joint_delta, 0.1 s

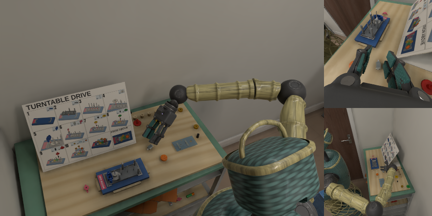R joints 105 40 73 110 -36 -53 -51, 612 47 94, -35 67 -66, 94 25 -25, 42. Torso joints 483. Camera -80 359 1059, 63 -32 -71, -37 -92 8

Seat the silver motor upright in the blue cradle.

R437518554492505488334504
